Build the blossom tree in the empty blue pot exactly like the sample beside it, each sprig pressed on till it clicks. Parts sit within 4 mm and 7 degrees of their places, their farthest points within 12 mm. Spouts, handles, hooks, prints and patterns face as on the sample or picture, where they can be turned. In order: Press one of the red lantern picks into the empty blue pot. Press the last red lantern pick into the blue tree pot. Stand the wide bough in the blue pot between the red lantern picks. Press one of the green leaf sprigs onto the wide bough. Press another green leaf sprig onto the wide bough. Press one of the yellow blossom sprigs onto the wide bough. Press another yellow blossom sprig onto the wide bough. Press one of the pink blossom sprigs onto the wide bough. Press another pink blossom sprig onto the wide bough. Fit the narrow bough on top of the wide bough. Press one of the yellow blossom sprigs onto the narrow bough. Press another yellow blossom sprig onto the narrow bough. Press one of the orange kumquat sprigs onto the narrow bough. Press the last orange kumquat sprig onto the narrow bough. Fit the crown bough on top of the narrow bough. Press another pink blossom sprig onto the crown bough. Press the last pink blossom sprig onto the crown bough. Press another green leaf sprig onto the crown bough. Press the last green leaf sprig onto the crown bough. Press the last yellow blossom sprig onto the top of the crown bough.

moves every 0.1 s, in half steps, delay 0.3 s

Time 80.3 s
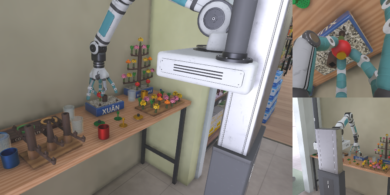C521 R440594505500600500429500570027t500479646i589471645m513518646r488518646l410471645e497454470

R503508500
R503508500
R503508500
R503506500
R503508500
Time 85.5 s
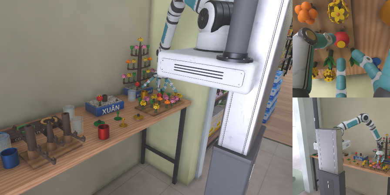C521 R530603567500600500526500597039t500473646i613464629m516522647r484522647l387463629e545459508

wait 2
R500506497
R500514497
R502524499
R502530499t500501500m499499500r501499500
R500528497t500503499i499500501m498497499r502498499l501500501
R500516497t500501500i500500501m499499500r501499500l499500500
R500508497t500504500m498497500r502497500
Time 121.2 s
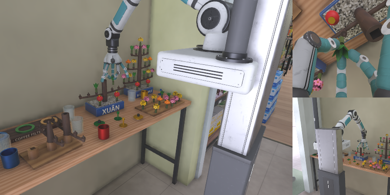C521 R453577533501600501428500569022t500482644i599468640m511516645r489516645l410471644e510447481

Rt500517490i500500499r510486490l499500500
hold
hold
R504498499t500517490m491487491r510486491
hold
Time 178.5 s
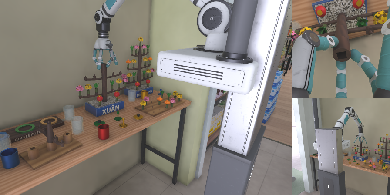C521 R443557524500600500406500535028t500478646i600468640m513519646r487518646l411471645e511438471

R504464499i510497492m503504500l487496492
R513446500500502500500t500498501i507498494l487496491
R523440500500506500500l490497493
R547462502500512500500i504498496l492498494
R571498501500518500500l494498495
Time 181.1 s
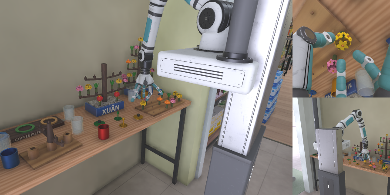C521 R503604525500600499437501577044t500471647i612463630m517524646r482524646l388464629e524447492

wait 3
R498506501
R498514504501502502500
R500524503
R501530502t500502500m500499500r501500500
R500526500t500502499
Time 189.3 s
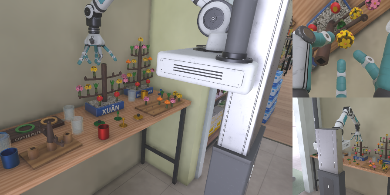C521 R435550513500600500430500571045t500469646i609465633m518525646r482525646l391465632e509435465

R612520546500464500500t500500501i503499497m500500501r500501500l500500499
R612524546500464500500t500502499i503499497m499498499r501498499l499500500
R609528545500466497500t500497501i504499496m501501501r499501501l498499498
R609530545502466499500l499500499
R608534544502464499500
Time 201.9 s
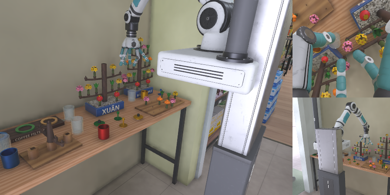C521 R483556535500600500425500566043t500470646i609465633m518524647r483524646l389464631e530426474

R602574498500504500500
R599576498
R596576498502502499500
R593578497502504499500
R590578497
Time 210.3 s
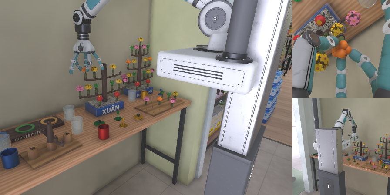C521 R422560502500600500429500571027t500479646i589471645m513517645r487518645l411471645e500444463

R502516499
R504518499
R504520499
Rt500530479m484478483r516478483
R506520501
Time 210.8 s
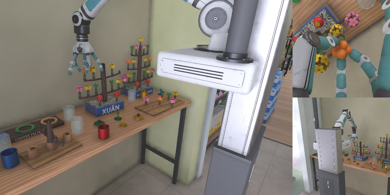C521 R421561502500600500429500571027t500479645i589471645m513517645r487518645l411471645e499445462

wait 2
R507512502t500520488m489485490r511485490
R508506504t500505498m497496498r503496498
R509502506t500499500m500499500r500499500
R511498504m500501500r499500500
R510494503t500500499r499500500
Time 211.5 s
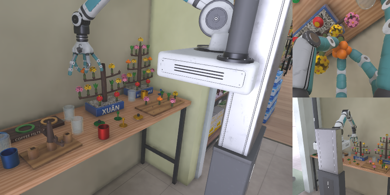C521 R421561501500600500429499571027t500479645i589471645m513518645r487518645l411471645e499445462

R508492504t500500499m500501500r499501500
R507492502t500497500i502500499m502503500r498503500l498500499
R506490501t500496500m502504500r497504500
R503478500r498503500
R506462501i510496495m501502500l491497495
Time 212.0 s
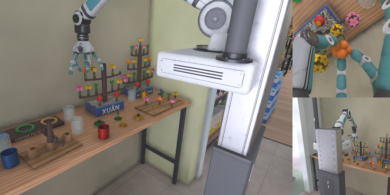C521 R422560502500600500429500571032t500476645i589471645m515520646r486520646l411471645e500444463

R516444505t500498501i515495491r499501501l488496493
R532434513t500498501i514495491m501501500l484495490
R565448526i510497493r499501501
R595470539i509497493l492497494
R611494547l493498495
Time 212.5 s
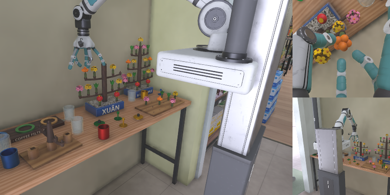C521 R423552503500600500429500571040t500472645i599468640m517523646r484523646l403469641e503440462

R615512549i504498496l495498496
R615526546t500499500
R613532547
R612536546i501500499
R611540547
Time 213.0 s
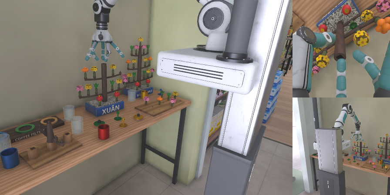C521 R447547513499600500429499571043t500471646i611464631m518524646r483524646l388464630e517428464

R609546545
R608550544
R605552543
R604554542
R603558543
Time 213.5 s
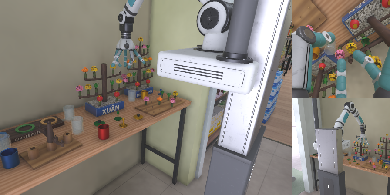C521 R477557526499600500429500571043t500470646i613463629m518524646r483524647l387463629e527425471

R601564541
R597568539
R593572537
R588576536
R580580533
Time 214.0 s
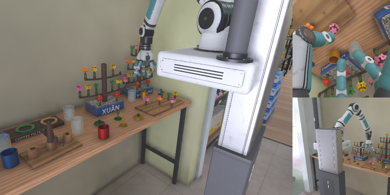C521 R504573538499600500429500571043t500470646i613463629m518524646r483524647l388463629e535430483

R562578523
R542570516502500499500
R523554508
R510534503
R502514499
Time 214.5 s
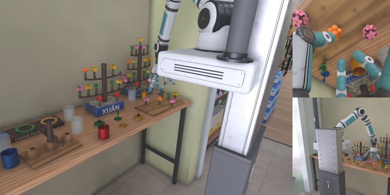C521 R526595547499600500429500571043t500470646i613463629m518524646r483524647l388463629e543444499

hold
R500498497
hold
hold
hold
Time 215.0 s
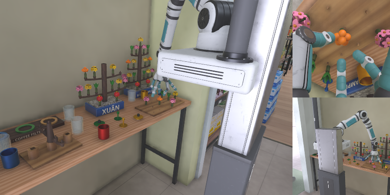C521 R529603549500600500429500571043t500470646i613463629m518524646r483524647l388463630e543450503

R499498496
hold
R499498496
hold
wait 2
R500508497
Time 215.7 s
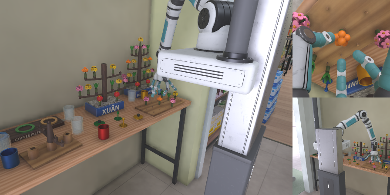C521 R529603548500600500429500571043t500470646i613463629m518524646r483524647l388463629e543450503

R500516497
R500526497
R500530497t500501500r501499500
R502526496m499499500r501498500
R502516499t500508497i497501503m496495498r504494497l502501501
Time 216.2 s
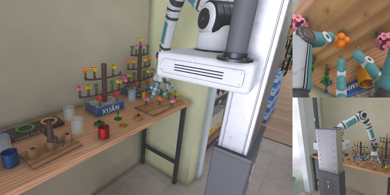C521 R529605548500600500429500571043t500470646i613463629m518524646r483524647l388463629e543452504

R502508499t500502500i500500501m499499500r501498500l500500499
R500504497t500504501m498497501r502497501l499500499
Rt500505502m497495502
Rt500503501m497495501r502497501
Rt500500499m497496500r503495500
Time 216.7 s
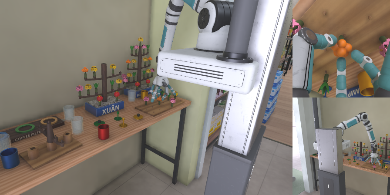C521 R529611548500600500429500571035t500475645i612464630m515521645r485520645l389464631e542456506

R502496499t500510495m495493495r506492495l502501502
R502482499t500522488i498501502m489485490r511485490l506502505
R498464497t500530481i494502505m485480484r516480484
R478444497t500529481i492502506m485480485l506502505
R455426497i493502506m486479485r515479484l506502505
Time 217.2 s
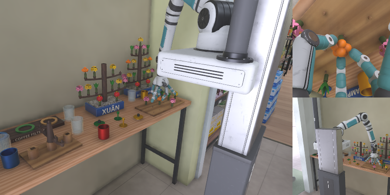C521 R529611548500600500429500571029t500477646i611464631m513518647r487518647l388464630e542456506

R434416495t500525483i494502505r515479484l506502505
R421412495t500524484i494502504m488479485l506502504
R414412495i496502503l506502504
R412414494m488479486l507502504
R410416493i496501502l507502504
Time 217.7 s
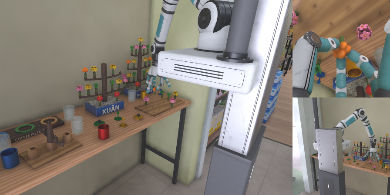C521 R518593547500600500429500571022t500482644i603467638m510517645r488516645l397467637e539445498

R410418493i497501502l507502504
R410420493i497501502m489479486l507502504
R408422494i497501502
R406426496i498500501m489480486
R409432496
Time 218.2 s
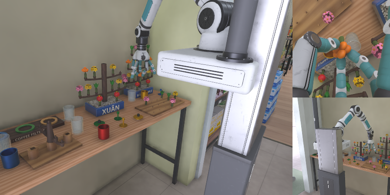C521 R493571545500600500429500571022t500482644i597469642m510516645r488516645l407470643e531435486

R418446494
R431462495t500523485
R455486497
R476504498i499501500r515481485
R492508499
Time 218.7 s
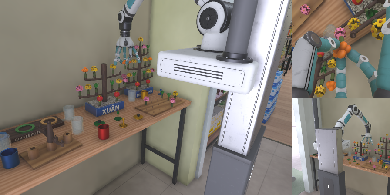C521 R469553544500600500429500571022t500482644i595469643m511516645r488516645l410471645e524433479

hold
Ri497501501
Ri496501502
hold
hold
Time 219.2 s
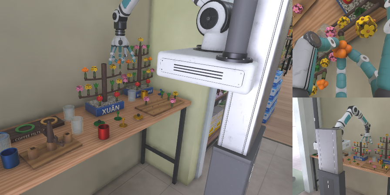C521 R463554544500600500429500571024t500481645i593470643m512516645r488517645l411471645e521436479

R503498500
R504498502t499526483
hold
hold
Rt500527481m485478484r516479484
hold
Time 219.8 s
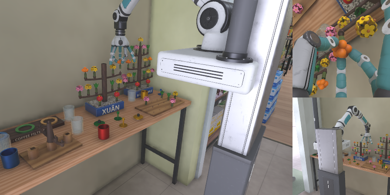C521 R464554544500600500429500571027t500479646i589471645m513517646r488517646l411471645e521436479

R502500499
R503504498t500529480r516478483
R504508499t500530480m484477483
R503508500t500530479r517477482
R502508499
R502508499
R502508499
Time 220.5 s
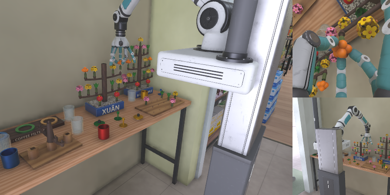C521 R464555544500600500429500571028t500479646i589471645m513518646r487518646l411471645e521436480

R503506500
R503506500
R502508499
R503508500
R506508501
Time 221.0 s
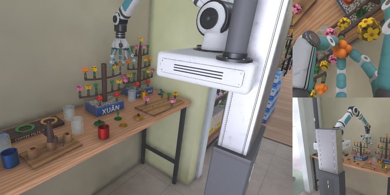C521 R464557544500600500429500571028t500479646i589471645m513518646r487518646l411471645e520437481

R507508502
R507508502
R504510502
R504510502
R504512499
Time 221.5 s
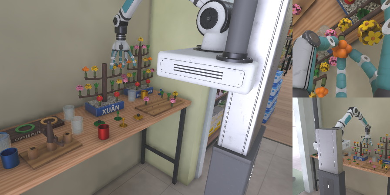C521 R464560544500600500429500571027t500479646i589471645m513518646r487518646l411471645e520438481

R504516499
R503516498
hold
hold
R501506494t500525484m487480487r514481486
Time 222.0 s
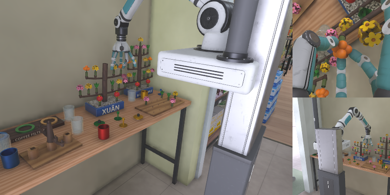C521 R465561545500600501429499571027t500479645i589471645m513518646r487518646l411471645e519439482

R500498493t500510495m495492496r506492496
R498494491t500499500m500499500r501500500
R500492493m501500500r500501500
R501492494
R499492496t500500499m500501499r500501499
R500492497t500498499m501502499r499502499
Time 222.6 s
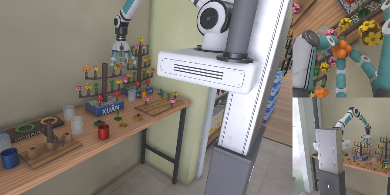C521 R464561545500600500429500571030t500477646i589471645m513519646r486518646l411471645e519439482

R502488499t500495500i507498497m503504500r497505500l493498496
R502478499t500494500i513496492m504505500l487496492
R502462496500502500500t500496501i513496492m502503501l484495490
R498446487500504500500i512496492l487496491
R490438470500506500500i512496491l489496492
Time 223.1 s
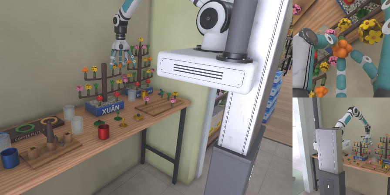C521 R464559544500600500429500571034t500475645i590471645m515521646r485520646l410471645e520438481

R476450435500514500500i509497492l492497493
R463470405500520500500t500501500i506498495m499499500r501499500l494498495
R458492391500524500500t500501500m500499500r500499500
R456506388500524500500t500507498i502499498m496494498r503495498l501500500
R457516387498524501500t500501500i502499498m499499500r500499500l500500499
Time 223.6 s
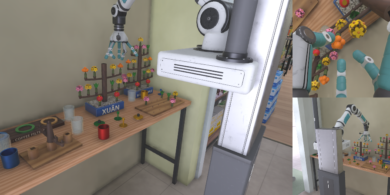C521 R461546537500600500434500575044t500470646i610464632m517524647r483524646l390464632e522430474

R458520389498524501500t500501500i501500499m499498500r501499500l500500499
R460524390498524501500t500509496i498501502m495493497r505493497l502501502
R460526390498524501500t500500501i500501500m500500501r500500501l499500499
R458530391500524500500t500502499m499498499r501498499l499500500
R460532390500524500500t500495503i501499499m502503502r498503502
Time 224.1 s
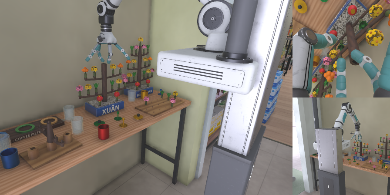C521 R449548507500600501452499588038t500473646i613463629m515521646r484522646l389464630e518425461

R459534393498524501500i501499499
R460536395498524501500
R460538395498524501500
R461538392498524501500
R459540393498524501500
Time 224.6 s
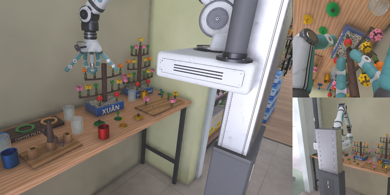C521 R438556480501600501471499596033t500475646i613464629m514519646r485520646l387463629e510428450

R460540395498524501500
R462542396498522501500
R462544396498522501500
R462546396498524501500
R462546401500522503500
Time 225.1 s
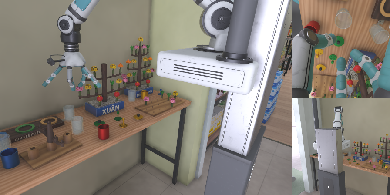C521 R426568447501600500496500600036t500474647i613463629m515521647r485521647l387464629e499435438

R468542414500518503500
R475536431498516501500
R486528455498510501500
R494520475498506501500
R497508490
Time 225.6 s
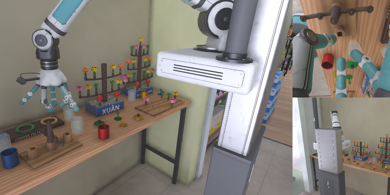C521 R415581420500600501516499599036t500474647i613463629m515521647r485521647l387464629e489448425

hold
R503498500
hold
R503500500
R504508502
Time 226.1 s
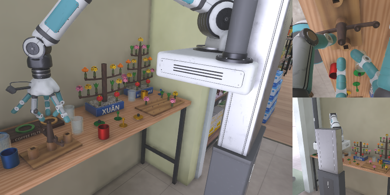C521 R412586413500600500522500598036t500474647i613463629m515521647r485521647l387464629e487454421

R504518502
R503530500
R503540500
R503544500
R503540500t500502500m499499500r501499500
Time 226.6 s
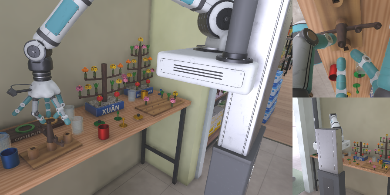C521 R412588414500600500522500598036t500474647i613463629m515521647r485521647l387464629e486455421

R503530500t500503499m498498499r501498499
R503520500t500507497i498501502m497495498r503496498l502501502
R503508500t500501500i500500499m500499500r501499500l500500499
Rt500499501m501501501r500500501
Ri502499498
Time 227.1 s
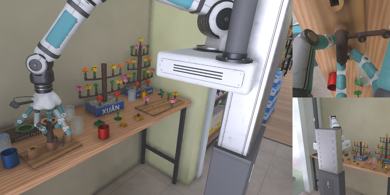C521 R412600413500600500522500598033t500476646i612463630m514519646r485520646l387464629e483463421

Rt500500501m499500500
R503498500t500505500m497496500r503496500
Rt500508500m495493500r505494500l499500500
Rt500506500m494492500r506491500
Rt500505500m497495500r503495500
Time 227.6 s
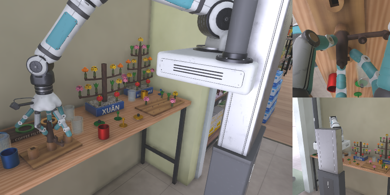C521 R412601413500600500522500598031t500477647i612464630m514519647r486520647l388464629e482464421

Rt500501499m499499499r503495499l501500501
Rt500513493i499501501m493491494r506492494l503501503
Rt500522485i496502504m488483487r512485488l506502505
R503496500t500521487i492503507m489485489r510486489l506502505
R503484500t500517489i492502507m490487490r509488491l506502505
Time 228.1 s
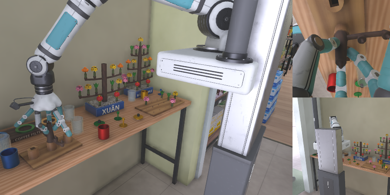C521 R412601414500600500522500598018t500482647i613463629m510514647r490513648l387463629e482464421

R503472500t500518489i493502506m490486490l506502505
R503462500i494502504r509487490l506502505
R502456503t500520488m489485489r510486489l506502504
R506450511500496500500t500522486i497501502m488483487r512484488l506502504
R508444524502492499500t500525483i495502503m486480485r513482486l507502504
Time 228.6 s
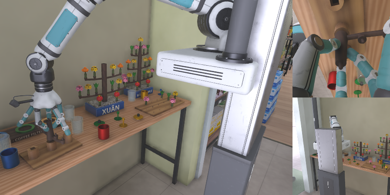C521 R412598414500600500522500598015t500484646i603466638m509513647r491513646l395466636e483462421

R515440546502484499500t500526482i494502504m485479484r514481485l507502504
R522440569500474500500l506502504
R527440582500470500500i496501502l506502503
R528440590500468500500i499500501r513481485
R528440590500466500500
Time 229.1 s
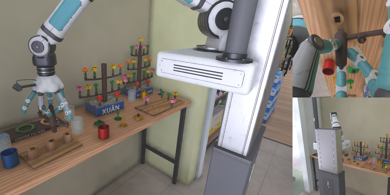C521 R414584421500600500513500599015t500485646i596469642m509513646r491513646l405469642e487451424

R528442590500466500500
R529442591502466499500t500525483i502499498m486480484l501500500
R529442591502466499500i504499497
R529444591500466500500
R529444591500466500500i499501501
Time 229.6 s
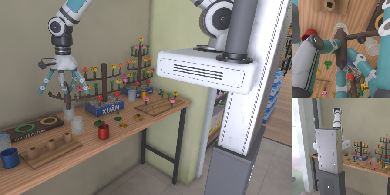C521 R420570443500600500485500599015t500485646i595469643m509513647r491513646l410471645e496438436

R529444591502466499500
R529446591502466499500
R530446593500466500500i499500500
R528446594500464500500
R528446594502464499500
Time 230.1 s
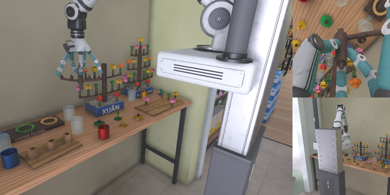C521 R428553470500600500451500587015t500485646i596469643m509513646r491513646l411471645e506430446

R530448593502466499500i498500501
R530450593500466500500
R530450593500464500500i497501502
R527452592500466500500
R526456588502468499500
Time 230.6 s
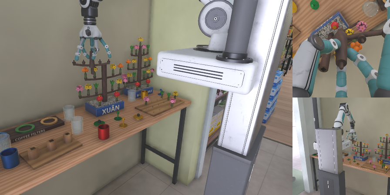C521 R435540495500600500426500567015t500485646i594469643m509513646r491513646l411471645e514426454

R524466575502472499500
R520474560501476502500i501500499m486479484
R516486541501484502500
R512496526500490500500
R507498512i498500500
